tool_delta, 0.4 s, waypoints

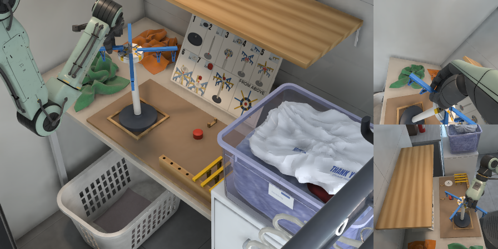R -286 1100 1574, -1 99 10, -11 -10 99, 6, tips 20 43 148, 30 68 149, 9 67 149, -13 51 67. Camera 1437, -2 68 73, 100 3 0

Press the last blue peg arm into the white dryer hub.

R500503501509503495494t503526489i498487495m498486493r500500500
